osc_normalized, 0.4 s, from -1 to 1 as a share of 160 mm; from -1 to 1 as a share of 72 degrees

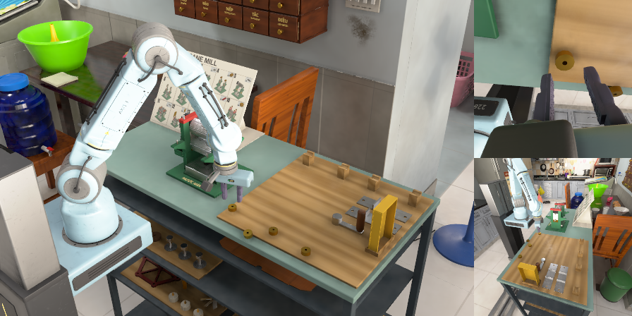R 373 -228 60, 0 0 -100, 34 -94 0, 34. Base. Camera -562 -1096 955, 64 57 -52, 65 -76 -3

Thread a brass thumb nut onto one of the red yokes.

[0.006, -0.001, -0.109, 0.000, 0.000, 0.000, 0.04, 0.000, 0.000, 0.000]
